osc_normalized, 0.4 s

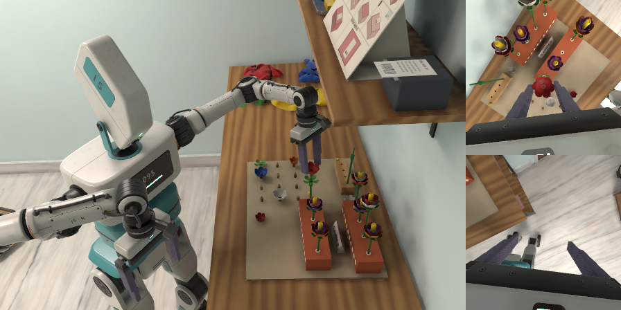R 384 -217 341, 0 0 -100, 0 -100 0, 128. L 464 436 256, 13 -2 -99, -19 -98 0, 56. Base. Camera 945 -559 1164, -50 61 -61, 80 59 -8

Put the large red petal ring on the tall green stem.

[0.000, 0.000, 0.000, 0.000, 0.000, 0.000, -1.00, -0.001, -0.008, -0.014, 0.000, 0.000, 0.000, 0.17, 0.000, 0.000, 0.000]
